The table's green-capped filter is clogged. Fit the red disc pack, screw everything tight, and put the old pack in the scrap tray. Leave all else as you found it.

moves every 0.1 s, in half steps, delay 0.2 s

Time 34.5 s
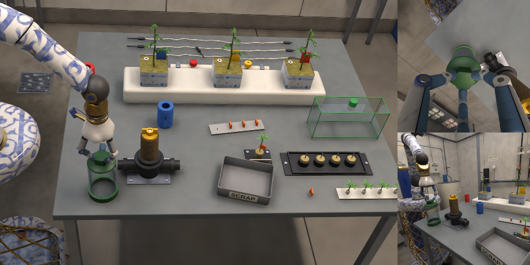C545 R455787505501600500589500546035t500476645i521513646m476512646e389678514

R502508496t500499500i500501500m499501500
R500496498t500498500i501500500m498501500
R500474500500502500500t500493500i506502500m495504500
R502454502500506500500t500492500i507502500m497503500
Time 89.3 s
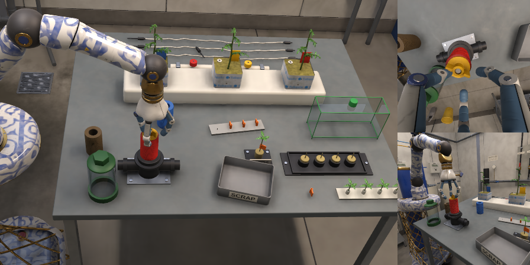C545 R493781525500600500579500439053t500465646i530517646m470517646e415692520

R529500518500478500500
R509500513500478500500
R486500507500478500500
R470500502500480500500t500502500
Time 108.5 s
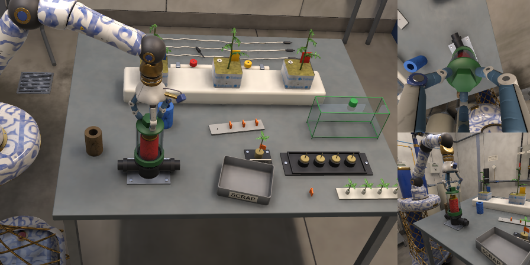C545 R490770527500600500426500433051t500467646i529517647m470517646e410690537

R500500500500398500500
R500500500500390500500
R500498500500388500500
R500498500500388500500
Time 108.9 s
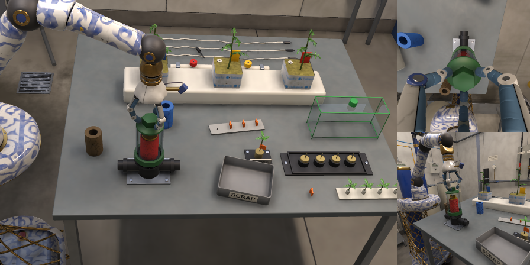C545 R490770527500600500479500402051t500467646i529517647m470517646e410690533

R500500498500390500500
R500500500500390500500
R500500500500390500500
R500500500500390500500
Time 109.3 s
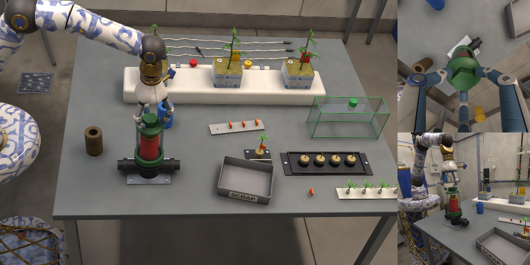C545 R490770527500600500557500418051t500467646i529516647m470517646e410689529

R500500500498390502500
R500500498498388502500
R500500500500388500500
R500500500500390500500
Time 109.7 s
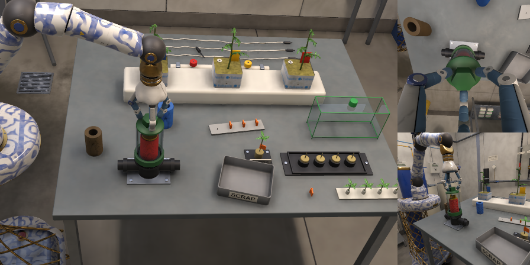C545 R490770527500600500599500485051t500467646i529516647m470517646e410689525

R500498500500388500500
R500500500500388502500
R500500500500390502500
R500500500500390500500
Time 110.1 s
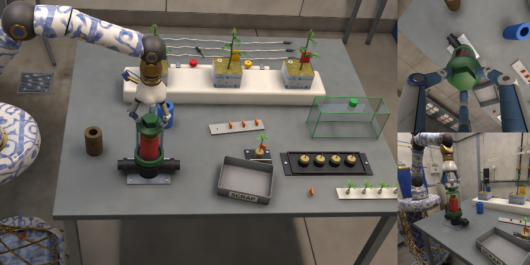C545 R490770527500600500579500562051t500467646i529516647m470517646e410689522

R500500500500390500500
R498500498500388500500
R500500500498388500500
R500500500498390500500
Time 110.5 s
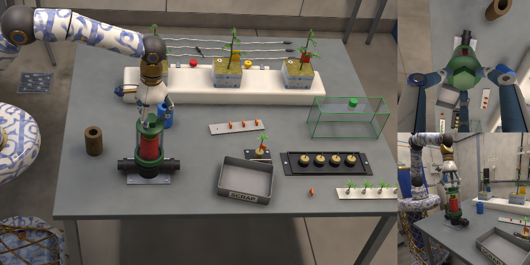C545 R490770527500600500509500600051t500467646i529516647m470517646e411689518

R500500500500390500500
R500500500500390502500
R498500500500402500500
R500500500500422500500
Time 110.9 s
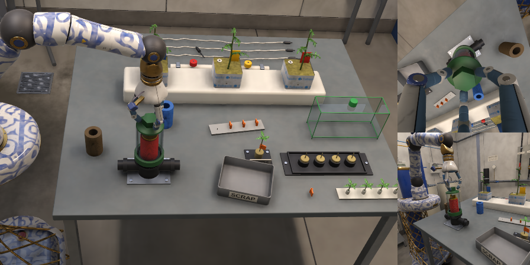C545 R490770527500600500434500575051t500467646i529516647m470517646e411690514

R500500498500450500500
R500500500500478500500
R500500500500494500500
hold
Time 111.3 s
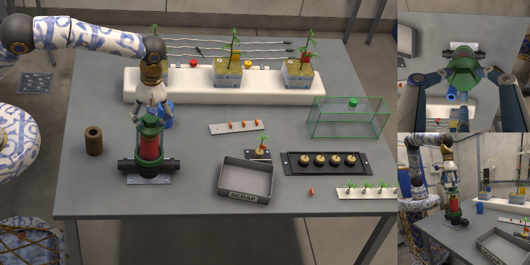C545 R490770527500600500406500535051t500467646i529516647m470517646e411690512

hold
R500500500t500504500i495498500m504498500
hold
Ri496498500m504498500
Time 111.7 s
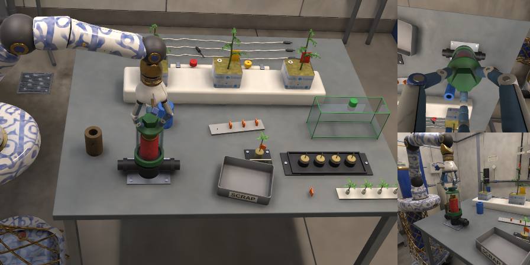C545 R490770527500600500406500534050t500468646i528516647m471517646e411690512

Rt500504501i496497500m504498500
Ri496497500m504498500
Rt500504500i496497500m504498500
Rt500506500i500500499m499500500
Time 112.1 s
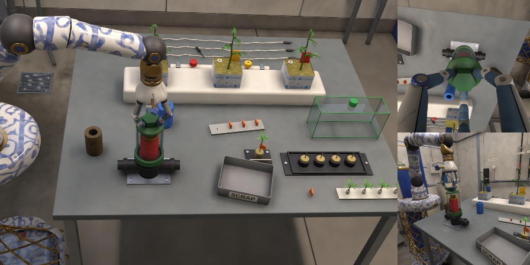C545 R490770527500600500406500534039t500473647i524514647m475514647e411690512

Rt500506498i492496497m507496498
Rt500517492i477487488m522487489
Rt500527485i465479476m534480477
R500498500500508500500t500528485i464479475m535480476
R500498500500524500500t500522489i471483482m528484483
R500498500500550500500t500521490i472484483m527484484
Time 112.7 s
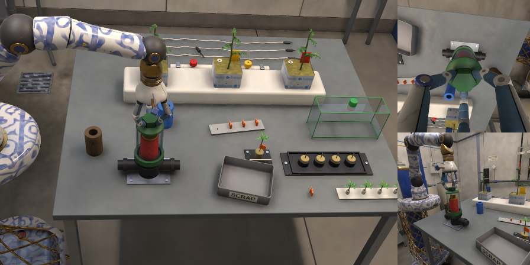C545 R490770527500600500406500535034t500476646i522513646m477513646e412690512

R500498500500582500500
R500498500500604498500
R500498502500610498500t500522488i470483481m529483482
R500498502500612500500t500525487i466481478m532481479
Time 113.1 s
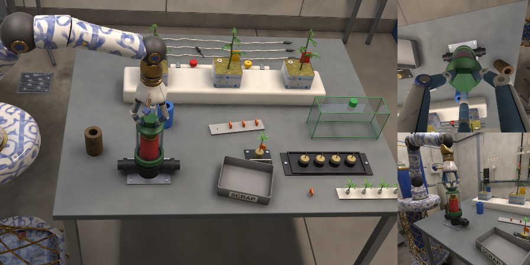C545 R490770527500600500431500572034t500476646i522513646m478514646e411690515

R500498500500610500500t500528484i463480474m535479475
R500498500500612498500t500530483i462480472m536479474
R502498500500612498500
R502498500500612498500t500529483
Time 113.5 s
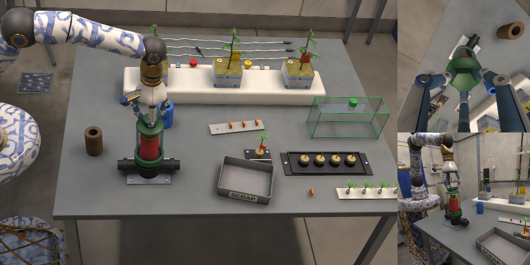C545 R490770527499600500504500600034t500476646i522512646m478514646e411689519

R502498502500612498500
R502498500500612498500
R502498500502612500500
R502498500500612500500
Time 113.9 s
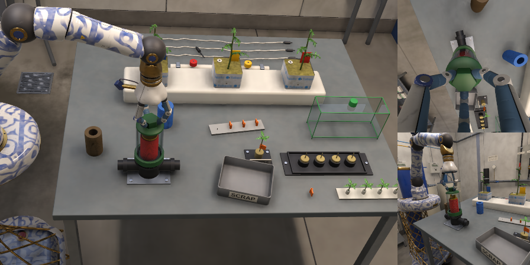C545 R489771527500600500582500557034t500476646i522512646m478514646e410689523

R502498500500612498500
R502496500500612498500
R502496500500612498500
R502498500500610500500
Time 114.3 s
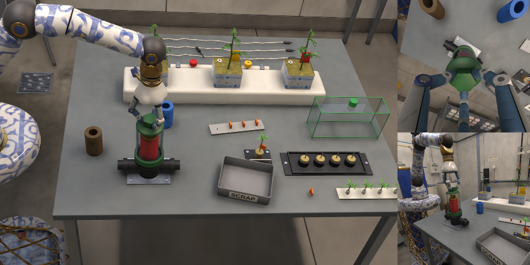C545 R489771527500600501598500479034t500476646i522512646m478513646e410689526

R502496498500612500500
R502496498500612500500
R502496498500612498500
R502496498500610498500
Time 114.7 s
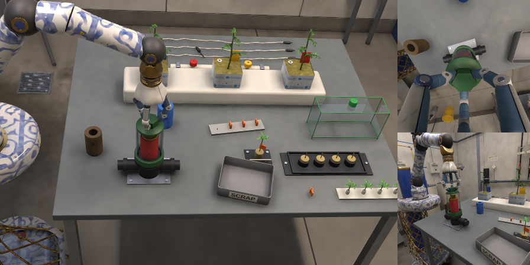C545 R490771527499600500560501420034t500476646i522512646m478513646e410689530

R502496498500610500500
R500496498500612500500
R500496498500612500500
R500496498500600500500
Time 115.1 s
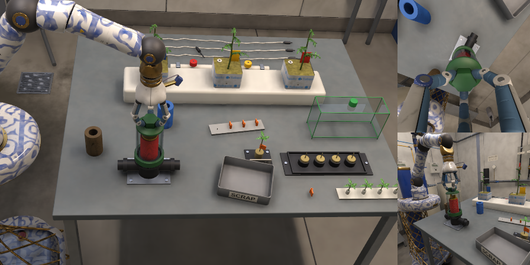C545 R490771527500600500484500401034t500476646i522512646m478513646e410690534

R500496500500580500500i461481473
R500496500500552500500
R500496500500522500500t500527486i464482476m533480477
Rt500521490i470485482m527483483
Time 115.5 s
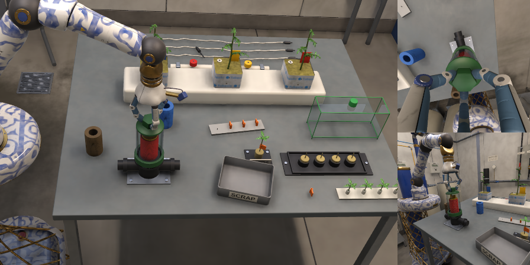C545 R490771527500600500427500432034t500476646i522513646m478514646e411691537

Ri469485481m528483482
Rt500525487i466483478m532481479
Rt500528485i463481474m535479475
Rt500529484i462480472m536479473
R498492500
hold
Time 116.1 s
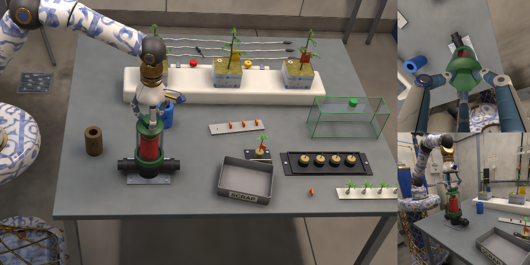C545 R490771527500600500423500436034t500476646i522513646m478513646e411691538

Rt500526486i464482476m533480477
Rt500529484i462480472m536479473
hold
Rt500522489i469484481m529483482
Rt500508497i488494496m511494496
Rt500499500i500500501m499500500
Rt500499500i501501500m499500500
Rt500499499i501501499m499501499
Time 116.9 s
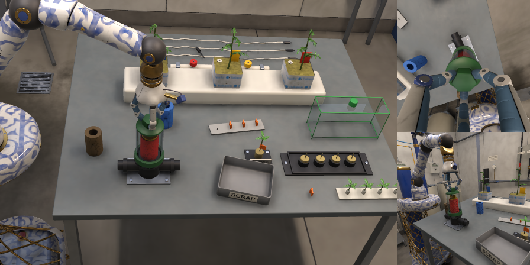C545 R490771527500600500424500436035t500475646i522513647m477514647e411691538

Rt500498500i501501499m499501500
Rt500495500i504503499m496503500
Rt500494500i505503499m495502500
Rt500495500i504502500
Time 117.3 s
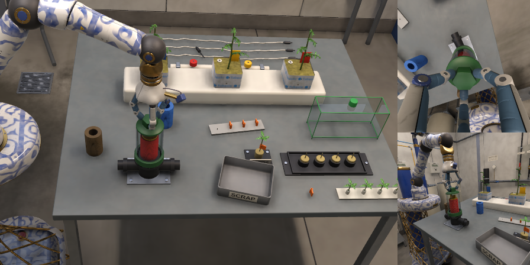C545 R490770527500600500423500436041t500472646i525515647m475515646e410691538

hold
R500500500500498500500
R500500500500484500500
R500500500500466500500
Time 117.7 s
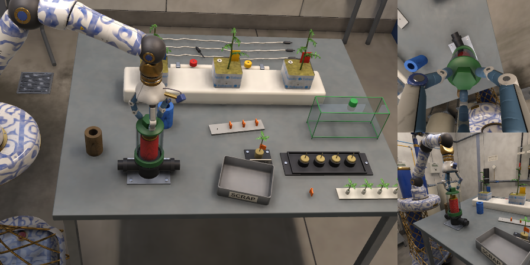C545 R490770527500600500424500435051t500467646i529517646m471517646e410691538

R500500498500434500500
R500500500500406500500
R500498500500392500500
R498498500500390500500
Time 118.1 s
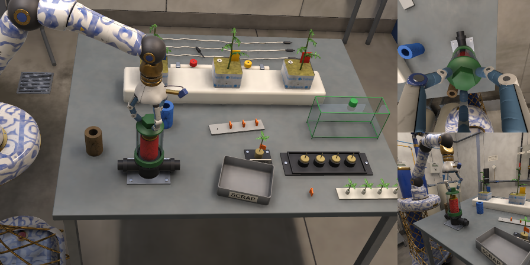C545 R490770527500600500469500405051t500467646i529517646m471517646e410690535

R498498500500388500500
R500500500498388500500
R502500500498388500500
R500500498500388500500
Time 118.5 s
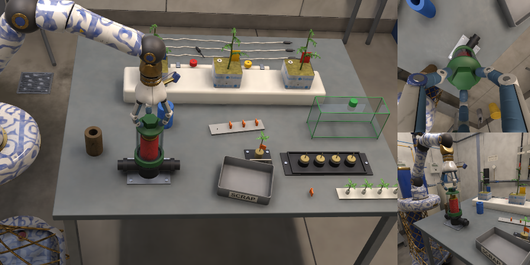C545 R490770527500600500539500408051t500467646i529517646m471517646e410689531

R500500498500388500500
R500500500500388500500
R500498502500390502500
R500498500500388502500
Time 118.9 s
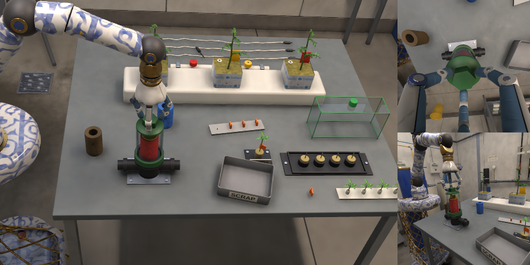C545 R490770527500600500597500475051t500467646i529517646m471517646e410689527

R500500498500388500500
R500500500500390500500
R500500500498390500500
R500500500498390500500
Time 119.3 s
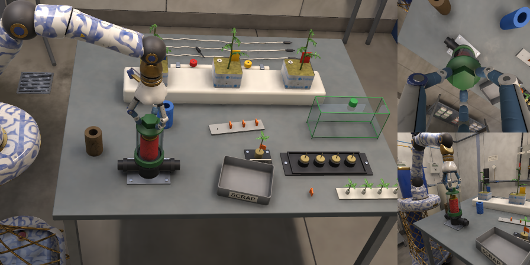C545 R490770527500600500590500544051t500467646i529517646m471517646e410689523

R500500500500388502500
R500500500500388502500
R500500500500388500500
R498500500500388500500
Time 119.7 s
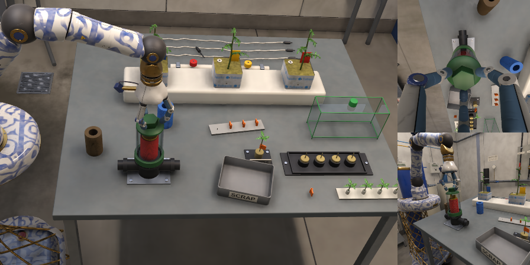C545 R490770527500600500519500598051t500467646i529517646m471517646e411689519

R498500498500390500500
R500500498500390500500
R500500500500390500500
R500500500498394500500
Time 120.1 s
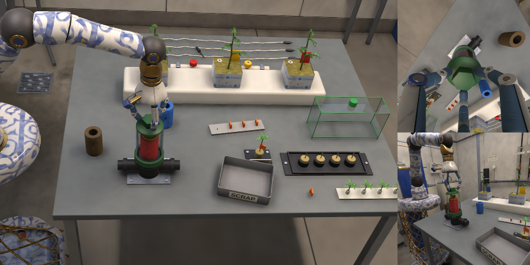C545 R490770527500600500450500587051t500467646i529517646m471517646e411690515

R500500500498412500500
R500500500500434500500
R500500500500464500500
hold
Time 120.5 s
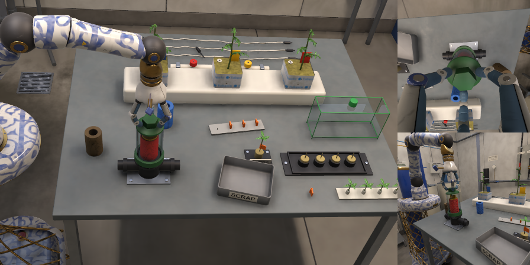C545 R490770527500600500408500540051t500467646i529517646m471517646e411690512

hold
hold
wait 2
R500502500
hold
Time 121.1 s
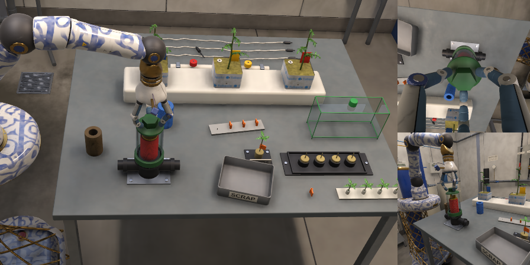C545 R490770527500600500406500534051t500467646i529517646m471517646e411690512

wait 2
Rt500504500i496497500m504498500
hold
Rt500504500i496498500
Rt500504500i496498500m504498500
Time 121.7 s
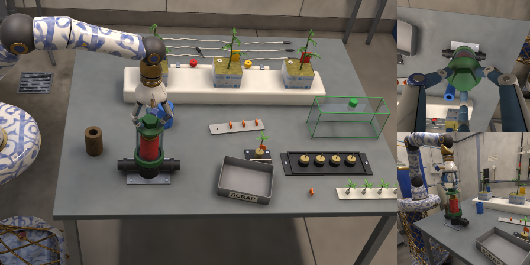C545 R490771527500600500406500534047t500469646i527516647m472516646e411690512

Rt500504500i496498500m504498500
Rt500504500i496498500
Rt500504500i501500500m499500500
Rt500510496i486492493m514492494
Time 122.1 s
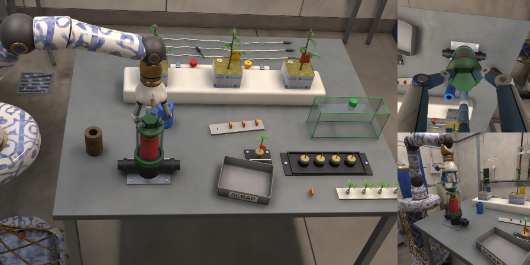C545 R490771527500600500406501534038t500474647i524514647m476514647e411690512

Rt500521490i471484483m528484484
Rt500529483i462478472m537478473
R500498500500508500500i464479474m536479474
R500498500500522500500
R498498500500550500500
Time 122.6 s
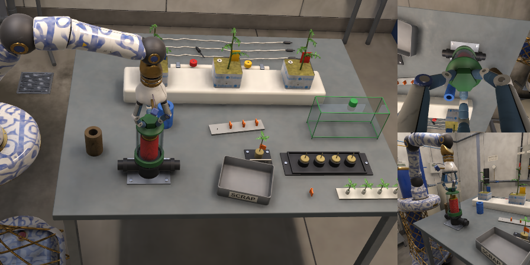C545 R490771527500600500408500538034t500476645i522513646m478513646e411690512

R498498500500582500500
R500498500502604500500
R500498500500612498500
R500498500500612498500
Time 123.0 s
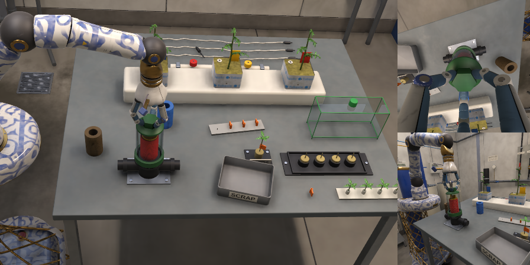C545 R490771527500600500438500578034t500476645i522512646m478513646e411690515

R500498500500612500500
R500498500500612500500
R500498500500610500500
R502498500500610498500
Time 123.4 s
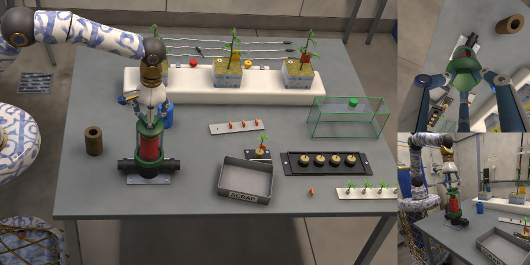C545 R490771527499600500525500597034t500476645i522512646m478513646e411689519

R502498500500612498500i463481474
R502498500500612498500
R502496500500610500500
R502496500500612500500
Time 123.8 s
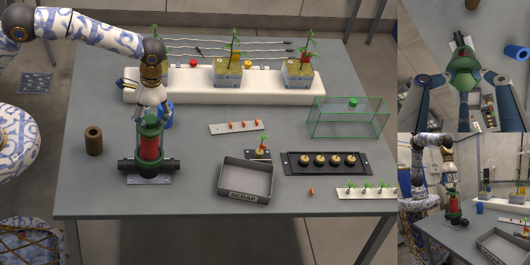C545 R490771527500600500582500557034t500476645i522512646m478513646e411689523

R502498500500612498500
R502496500500612498500
R502496498500612498500
R502496498500612500500
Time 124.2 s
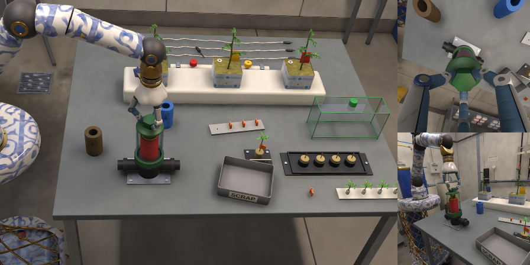C545 R489771527500600500598500479034t500476645i522512646m478513646e410689526

R502496498500612500500
R502496498500610500500
R500496498500612498500
R500496498500612498500
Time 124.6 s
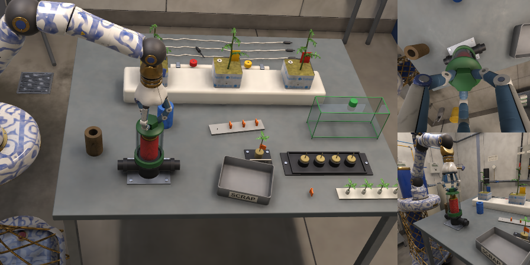C545 R490772527499600501543501410034t500476645i522512646m478512646e411690530

R500496498500612500500
R500496498500608500500
R500496498500596500500
R500496500500584500500
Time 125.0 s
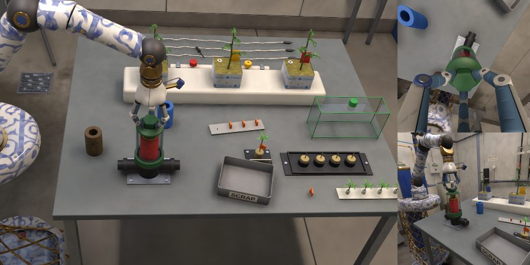C545 R490772527500600500466500406034t500476645i522512646m478513646e411690534

R500496500500574500500
R500496498500564500500
R500496498500556500500i462483474
R500496498500548500500
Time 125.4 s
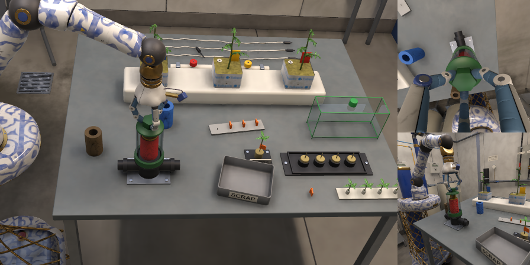C545 R490772527500600500428500431034t500476645i523511646m479514646e411691537

R500496498500540500500i461485474m532476475
R500496498500534500500
R500496498500530500500
R500496496500522500500i458487474m530473476
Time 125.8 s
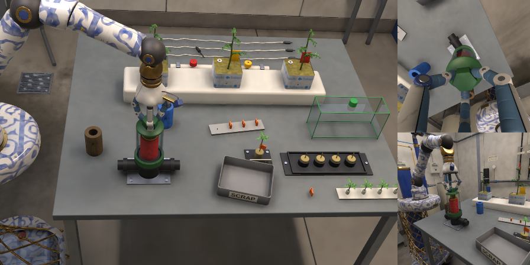C545 R490772527500600500411500455034t500476645i525509646m481516645e411691539

Ri456489473m527472476
hold
Ri455491473m526470476
hold
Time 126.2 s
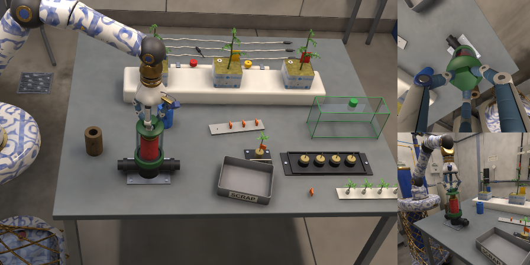C545 R490772527500600500407500462034t500476645i527508646m483517645e411692540

R500496494500500500500t500515494i473494489m516484490
R500494494500490500500t500501500i500499500m501500500
R500494494500482500500t500499500i501500500m499500500
R500496494500480500500t500499500i501500500m499501500
R500496496500478500500t500499499i501500500m500501499
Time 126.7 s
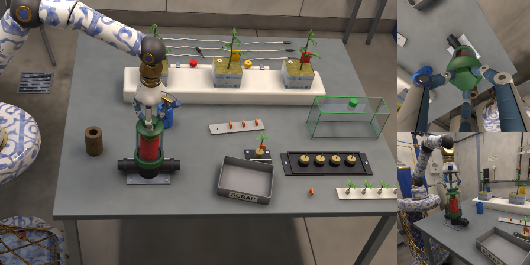C545 R490771527500600500411500455038t500474646i528509647m481518646e411691539

R500496498500476500500t500498499i502501500m500501499
R498484500500480500500t500491500i506506500m492503499
R498464500t500485501i510511500m484505500
R494456502500494500500i508510500m485503500
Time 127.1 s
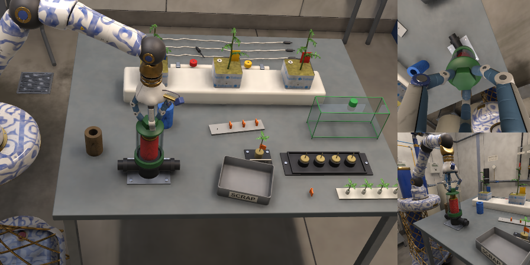C545 R490770527500600500418500442045t500470645i530510646m477520646e410691538

R484462505500490502500m491501501
R471474512500480500500i501503500
R455488519500470500500t500499500i500502500m499499500
R447498523500464500500m500499500
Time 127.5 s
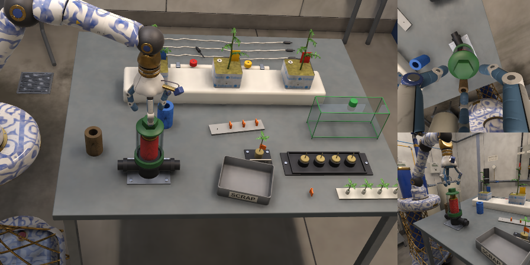C545 R487762528501600500424500435069t500458646i537520647m463522647e406688537

R445502523500462502500
R445502523500462502500
R445500523500464502500
R440504527500464500500
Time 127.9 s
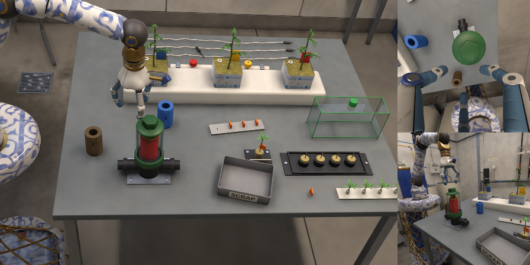C545 R474762533501600500447500415069t500458646i537521647m463522647e395681535

R434512528500464502500
R428526530500468502500
R424546532500476502500
R424562532502484500500
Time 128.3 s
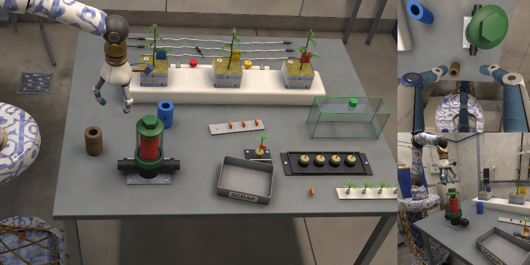C545 R461765539501600500467500406069t500458646i537521647m463522647e384677532

R430572532
R440580527
R455586519
R473586512500500502500
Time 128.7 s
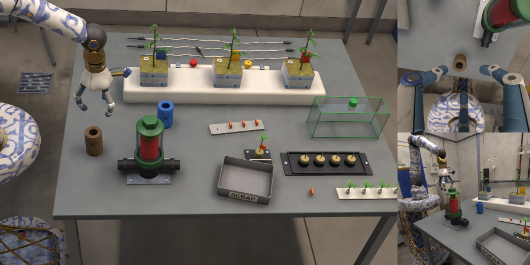C545 R446780545501600500474500404069t500458646i537521647m463522647e378675530

R488582505
R498566500
R500546500
R500524500
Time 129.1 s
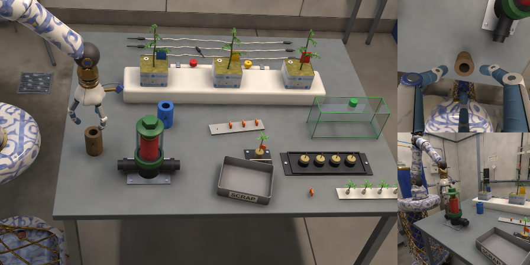C545 R443797546500600500474500404069t500458646i537521647m463522647e385678535

hold
R500500498
hold
hold
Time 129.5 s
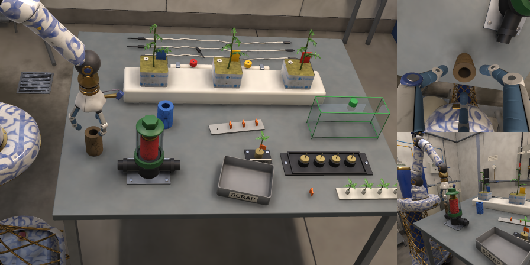C545 R443800546500600500474500404069t500458646i537521647m463522647e387679537

R500514500
R502530498
R502538498
R500538498
